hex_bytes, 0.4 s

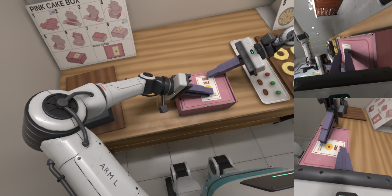R 228 531 334, -80 59 -12, -16 -1 99, 0. L 201 529 249, 92 39 3, -39 92 0, 11. Base. Camera 627, -7 91 40, 100 8 0

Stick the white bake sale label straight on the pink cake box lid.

8488017CB800800800FFF8D77AD7F5800800800E7F800800800
